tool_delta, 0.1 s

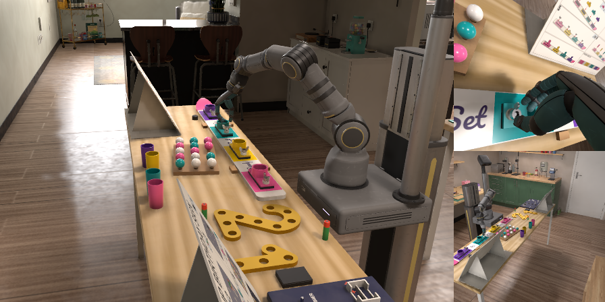R 8 510 1631, 19 98 -8, -88 21 43, 18, tips 12 24 104, 18 55 105, 4 54 105. Base. Camera 589, 1 36 93, 100 -2 0

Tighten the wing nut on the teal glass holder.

R499498500506485432501t501500500i500500500m500500500 B500500500
